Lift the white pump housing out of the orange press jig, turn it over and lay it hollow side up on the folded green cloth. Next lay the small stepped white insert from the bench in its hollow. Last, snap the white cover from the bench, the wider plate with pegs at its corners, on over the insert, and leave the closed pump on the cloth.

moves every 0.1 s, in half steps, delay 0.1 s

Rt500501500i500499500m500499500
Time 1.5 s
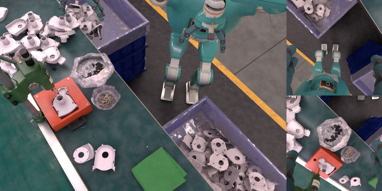C561 R444656422500600500599500485126t500425646i512574647m488574647e461622491 L552659388500600500401500514126t500575645i512426647m488426647e622621399

R499502491499492502500t500509500i500491500m500491500
R498506476499478504500t500512500i500488500m500488500
R494512453500454506500t500511500i500489500m500489500
R491518431500430511500t500508499i500490499m500490499
R489522419501414513500t500507500i500489500m500489500
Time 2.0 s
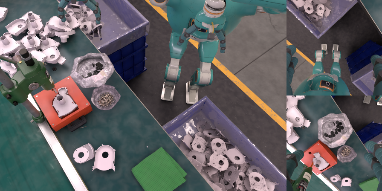C561 R443658415497600500599503511107t500437646i512561647m488561647e459623487 L552659388500600500401500514126t500575645i512426647m488426647e622621399

R490524417503408516500t500506500i500489500m500489500
R491526420505406517500t500506500i500488500m500488500
R492526424506406517500t500507500i500489500m500489500
R490526428508406518500t500508500i500489500m500489500
R491526433511408517500t500508500i500488500m500488500
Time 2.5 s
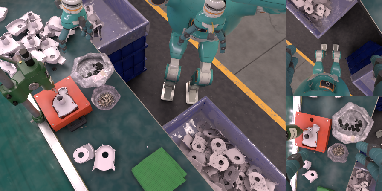C561 R440665394484599496555512583081t500447646i512545647m488545647e460624469 L552659388500600500401500514126t500575645i512426647m488426647e622621399

R491528437515408518500t500508500i500488500m500488500
R492530442516408521500t500509500i500488500m500488500e504514459
R490530447518408521500t500509500i500495500m500495500e500518466
R488532453520410520500t500509500i500495500m500495500e503514469
R491532456522412521500t500512500e507510470
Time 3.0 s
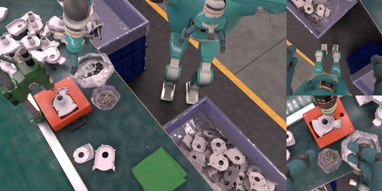C561 R436673378471595492471499596054t500459646i512531647m488531647e463626457 L552659388500600500401500514126t500575645i512426647m488426647e622621399

R493532461526412522500t500503499i500496499m500496499e501518475
R492532465528412523500t500511497i500490497m500490497e497520480
R489534471530414524500t500503500i500499500m500499500e497516484
R490536475532414524500t500511498i500494499m500494499
R491536478535414526500t500500501i500505501m500505501
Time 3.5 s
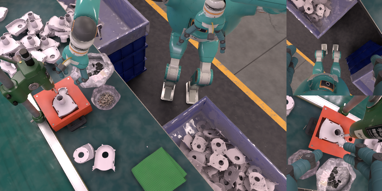C561 R434682368459591489415467540037t500471645i512524646m488524646e463630449 L552659388500600500401500514126t500575645i512426647m488426647e622621399

R491536484537418526500
R491538488539418527500i500505501m500505501
R492540493542420526500
R491540497543422527500
R491540501545422527500
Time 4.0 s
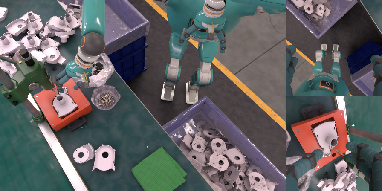C561 R431692364448584485427447457040t500471645i512528647m488528647e463632447 L552659388500600500401500514126t500575645i512426647m488426647e622621399

R491540507547424528500e488512504
R491542512549426529500
R491542514549430529500
R493534512540444523500
R496522511528462517500
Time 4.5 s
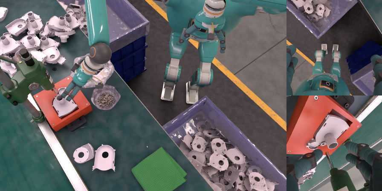C561 R428703367438576482490469405040t500471645i512528647m488528647e461634448 L552659388500600500401500514126t500575645i512426647m488426647e622621399

R498512506517478511500
hold
hold
R497502501
R484516498
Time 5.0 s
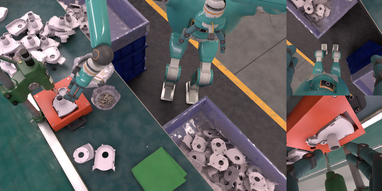C561 R428706367436574481505479402040t500471645i512528647m488528647e461634448 L552659388500600500401500514126t500575645i512426647m488426647e622621399

R469532493500502500500
R459542489e491530484
R459542489499502497500e487536484
R467536492e492528486
R477528494
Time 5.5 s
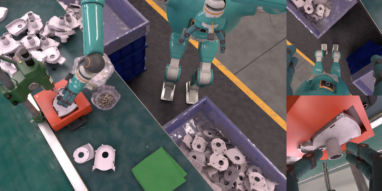C561 R419715366436575482503479402040t500471645i512528647m488528647e460640445 L552659388500600500401500514126t500575645i512426647m488426647e622621399

R489514496499500502500
R496504499
R500502500500500500500
hold
Rt500503501i500496500m500496500 Lt500496500i500504500m500504500
Rt500511500i500488500m500488500 Lt500488500i500512500m500512500
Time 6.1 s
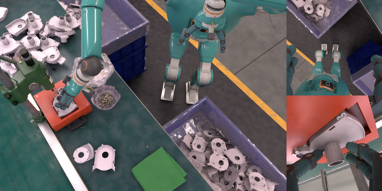C561 R416717365436574482503479402040t500471645i512528647m488528647e460642443 L552659388500600500401500514126t500575645i512426647m488426647e622621399

Rt500511500i500488500m500488500 Lt500488500i500512500m500512500
Rt500504499i500497499m500497499 Lt500490500i500511500m500511500
Rt500507497i500496498m500496498 Lt500493500i500511500m500511500
Rt500512495i500494497m500492497 Lt500494500i500509500m500509500
Rt500507498i500497499m500496499 Lt500494500i500504500m500504500
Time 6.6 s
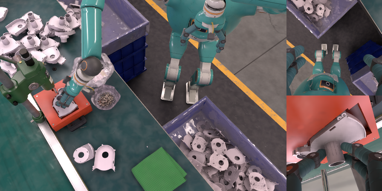C561 R416718365436574482503479402025t500478645i512519646m488520646e460642443 L552659388500600500401500514102t500561646i512441647m488441647e622621399

R501498498t500507498i500497499m500496499 Li500499500m500499500
Rt500509497i500496499m500495498 Lt500501500i500504500m500504500
Rt500511496i500494498m500493497 Lt500501500i500502500m500502500
Rt500512495m500492497 Lt500500499i500500499m500500499
Rt500513495i500493497 Lt500491500i500505500m500505500
Rt500515495i500491497m500490497 Lt500497500i500501500m500501500
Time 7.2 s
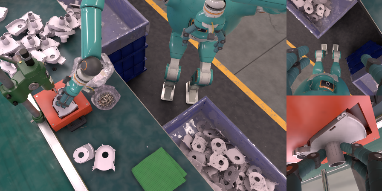C561 R416718365436574482503479402022t500479644i512518645m488519646e460642443 L552659388500600500401500514092t500557646i512448647m488448647e622621399

Lt500494500i500505500m500505500
R501498498 L498502499t500501500i500498500m500498500
R501488498 L490506498504492506500
R501478498 L476512495510482512500t500502500
R501472498 L456522492518466520500
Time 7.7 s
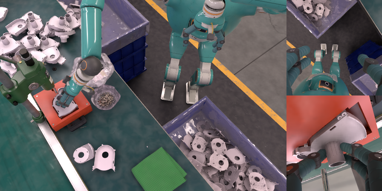C561 R416717365436574482503479402021t500480645i512517645m488518646e459642443 L551659388499600501401498511085t500552646i512449647m488449647e622621399

R503474499 L438532488527454525500
R516480504 L430536483535446528500
R534490511t500509497i500494498m500494498 L427534478541444528500
R554488516 L425532472543446527500
R569484521m500494499 L423532465547448524500
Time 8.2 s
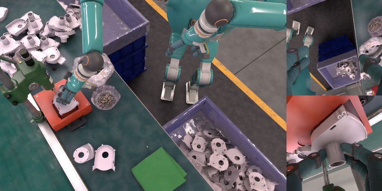C561 R420711366436574482503479402021t500480645i512518645m488518646e459639446 L534667385472594521408480466087t500553646i512448647m488448647e619631393

R583474528493500495500i500493498e488484534 L423530461552450521500
R588468532483498489500t500511496i500492497m500493498e471494555 L425526460555454518500
R564470534466494477500t500512496i500491497m500491497 L429522457554460516500
R535478532452490468500t500514495i500489497m500490497 L435520457549466512500
R528482527447490459500 L449516466540476508500
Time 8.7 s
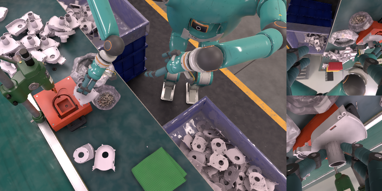C561 R441705373443576470503465406021t500480645i512518645m488519646e452638459 L513674374442570542437494423087t500553646i512448647m488448647e608649388

R536482524448488455500t500514495m500490497 L466510477528484506500
R547480524450488452500i500488496e460648596 L483504483516490504500
R558478523451486448500e482638583
R569476521454484445500e500628570 L498500499
R585472518457482442500e511620551
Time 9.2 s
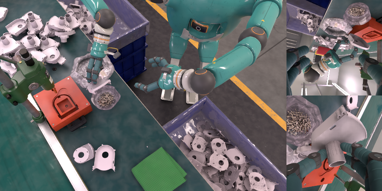C561 R454699379481568429487427433021t500480645i512518646m488518646e437675488 L504676369433556548448511415087t500553646i512448647m488448647e596657392

R597474514463480439500e518608539
R606474513465478438500e523596523
R595474509472480449500
R568482506483484466500
R540490502490490479500
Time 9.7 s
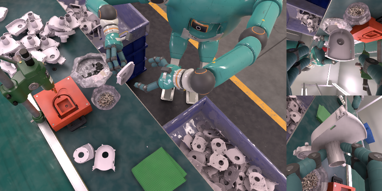C561 R480691382525537410455423455021t500480645i512518646m488518646e442702497 L504676369433556548448510415087t500553646i512448647m488448647e596656392

Rt500510497i500492497m500494498
R502500501
hold
hold
L494504504499502502500
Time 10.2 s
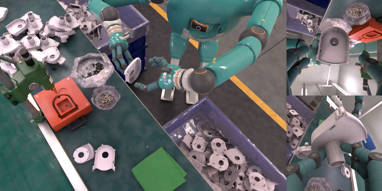C561 R486689383532531410450425457021t500480645i512518645m488518646e443705497 L504676369433556548448510415087t500553646i512448647m488448647e596656392

L483512513497506503500
L470520519497508503500
L464524523496508505500
L466524522496506505500
L475520516
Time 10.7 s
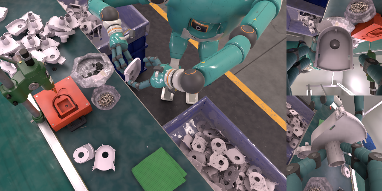C561 R486689383532531410450425457021t500480645i512518645m488518646e443705497 L497680373434556550443506418087t500553646i512448647m488448647e589659396

L479516516500502500500
L482514515
L488510510
hold
hold
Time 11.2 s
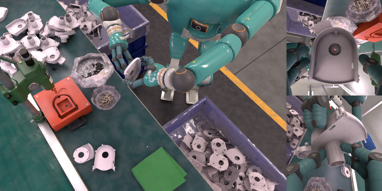C561 R486689383532531410450425457021t500480645i512518645m488518646e443705497 L493684377434555551442506419087t500553646i512448647m488448647e583661400

hold
Lt500498500i500501500m500501500
Lt500494500i500509500m500509500
Li500511500m500511500
Lt500492500i500505500m500505500
Lt500494500i500505500m500505500
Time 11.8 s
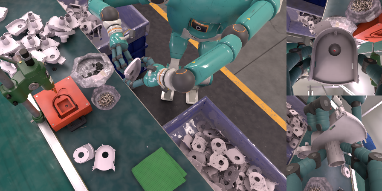C561 R486689382532531410450425457021t500480645i512518645m488518646e443705497 L493684377434555551442506419075t500548646i512456647m488456647e583661400

Lt500501500i500502500m500502500
Lt500496500i500507500m500507500
Lt500490499i500510499m500511499
Lm500510499
Lt500486499i500512499m500512499
Li500512499m500512499
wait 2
Rt500507497i500494498m500496499
Rt500502500i500498500m500499500
Rt500499500i500501500m500501500
Rt500498500i500502500m500502500
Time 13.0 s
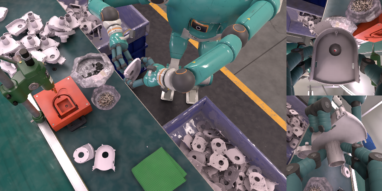C561 R486689382532531410450425457022t500479645i512518646m488519646e443705497 L493684377434555551442506419071t500546646i512458647m488458647e583661400

Rt500497500i500503500m500503500
Rt500496500i500505500m500505500
Rt500493500i500508500m500508500
hold
Ri500505501
hold
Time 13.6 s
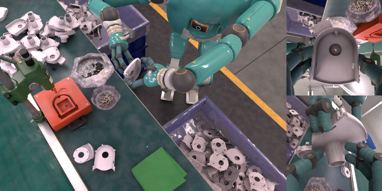C561 R486689383532531410450425457038t500472645i512527646m488527646e443705497 L493684376434555551442506419071t500546646i512458647m488458647e583661400

R499500504
R493494519
R486488538
R477482556503502499500
R466484551508506495500 L501498496497500501500
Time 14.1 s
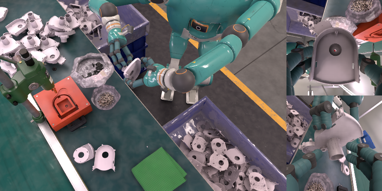C561 R483687388532531410449425457041t500471645i512529647m488529646e444706501 L493684376434555551442506419071t500546646i512458647m488458647e583661399

R450506497521520484500 L506498483486502503500
R437528434532536476500 L513498464470508506500e496488505
R435540404536542473500 L525500439445516510500e495482509
R437542400532544476500 L533502421428522512500e507478498
R441544400528544476500 L539506412421526507500e513480494
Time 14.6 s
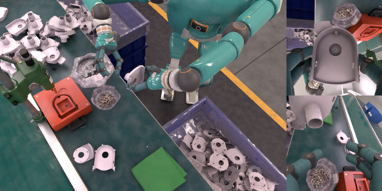C561 R468693378516548414426448458041t500471645i512529647m488529646e440697496 L497684366434565538436478427071t500546646i512458647m488458647e583659400

R446542403525540479500 L537512416425528502500e528482482
R458534429516532487500 L526512435442524500500
R473522452509522493500 L518510456460518498500
R480518463507516494500 L513512471469514497500
R474516465507516494500 L514510469472512496500
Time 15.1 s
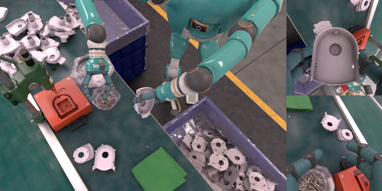C561 R456703359499562421410465474041t500471645i512529647m488529646e437674478 L505687348439578511424446465071t500546646i512458647m488458647e587655397

R474516465507516494500e503516458 L517512466472512496500
R472520455507520492500e504560444 L516516461464516493500e515496488
R468530441508524490500 L523526449455522490500e520500486
R466534430510528491500 L528532440450526486500e524506486
R460538417510532491500 L536540430443530481500e523506483
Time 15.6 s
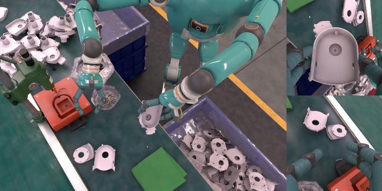C561 R448709346489568427404474490041t500471645i512529647m488529646e439680463 L511693336445584493416445498071t500546646i512458647m488458647e593655394

R454546404510536489500 L539554423436536472500e516512487
R454550404510536489500 L542562420436536466500
R457542408507534492500 L538558425442536466500
R466544424507530494500 L534562438452530468500
R474528444503524497500 L524546453465522474500
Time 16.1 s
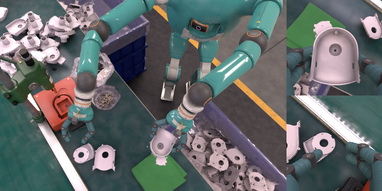C561 R437722321475576440403483518041t500471645i512529647m488529646e454691433 L522708315462584461414483549071t500546646i512458647m488458647e597659390

R481518465501516498500 L515528471479514482500
L507512488490504492500
R497502497 L501502498496500499500
hold
hold
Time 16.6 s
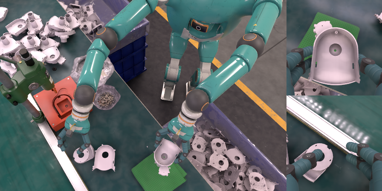C561 R434725315471577444405484527041t500471645i512529647m488529646e463690421 L525713309467582452418500557071t500546646i512458647m488458647e596663390

Rt500505500i500495500m500495500 L503516499
L503530497501500503500
Rt500505500i500494500 L501534496
Rt500505500i500494500m500495500 L501528498
Rt500504500m500496500 L500520500
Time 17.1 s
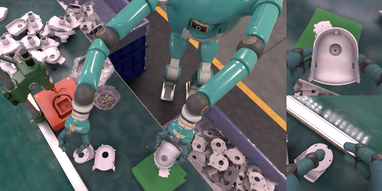C561 R434725315471577443405484527031t500476645i512523647m488524646e463690422 L525719309466581453418499557071t500546646i512458647m488458647e597666390

Rt500501500i500498500m500499500 L500512500
Rt500507498i500495498m500495499
Rt500502500i500498500m500499500
Rt500506498i500495498m500495499 L500506500
Rt500498501i500501501m500500501
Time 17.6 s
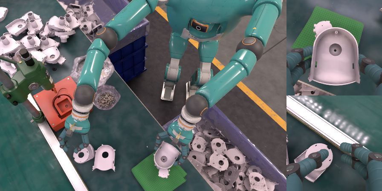C561 R434725315471577443405484527018t500482644i512517646m488519646e463690422 L525721309466581452418499557071t500546646i512458647m488458647e597667390

Lt500489499i500509499m500509499
L500504500t500496500i500503500m500503500
L500502500t500501500i500499500m500499500
Ri500501500 Lt500502500i500498500m500498500
Lt500503500i500496500m500496500
L500500500t500504500i500496500m500495500
Lt500506500i500492500m500492500
Lt500503500
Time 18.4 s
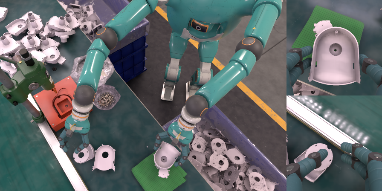C561 R434725315471577443405484527023t500480645i512519647m488520647e463690422 L525721309466581453418499557080t500551646i512454647m488454647e597667390

L500496500
L500478500
L500458500
L499448502
L502452501
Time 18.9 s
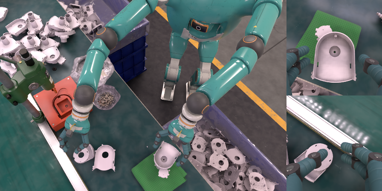C561 R434725315471577443405484527023t500480645i512519647m488520647e463690422 L525715309466581453418499557087t500553646i512449647m488448647e597665390

L503472499
L500490500
hold
hold
R505516498
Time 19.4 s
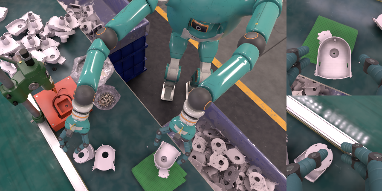C561 R434725315471577443405484527023t500480645i512519647m488520647e463690422 L525709309466581453418499557087t500553646i512449647m488448647e597662390

R510534495
R508538495
R503532497
R500524500
R500520500
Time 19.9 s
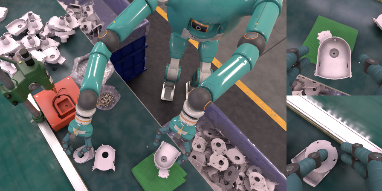C561 R436733314471577443405484527023t500480645i512519647m488520647e464693421 L525709309466581453418499557087t500553646i512449647m488448647e597662390

R500512500
hold
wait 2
R500504500t500501500i500499500m500499500
R500502500t500504499i500496499m500497499
hold
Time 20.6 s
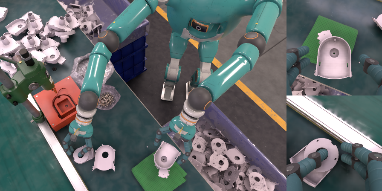C561 R436734314470577443405483527022t500480645i512519647m488519647e464694421 L525709309466581453418499557087t500553646i512449647m488448647e597662390

Rt500504499m500496499
Ri500498499
hold
Rt500502500
Ri500499500
R499502502500502500500m500496499
R495502513500506500500i500499500
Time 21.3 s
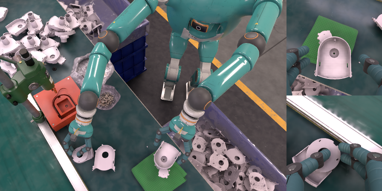C561 R435734314471577443405483527014t500485644i512515645m488518646e464694421 L525709309466581453418499557087t500553646i512449647m488448647e597662390

R490502526500512500500i500499500
R486502533500516500500t500502499i500499500m500497500
R485500531500516500500m500498500
R489500519i500499500
hold
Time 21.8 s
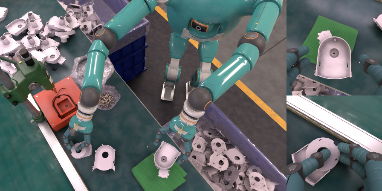C561 R433734320465577446408483537012t500485645i512514645m488516646e460695426 L525709309466581453418499557087t500553646i512449647m488448647e597662390

hold
hold
R500500500500502500500t500501500m500499500
R500494500t500499500m500499500
R500482500t500498500i500502500m500502500
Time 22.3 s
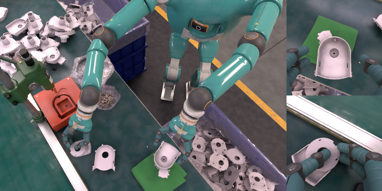C561 R433734321464577447409483538012t500485645i512513645m488516646e459695427 L525709309466581453418499557087t500553646i512449647m488448647e597662390

R503468499501494498500t500497500i500504500m500503500
R511468498502472494500t500490500i500511500m500510500e491492507
R522476499503450492500t500487501i500513501m500512500
R528486500501436492500i500512501
R529488498498432493500t500493501
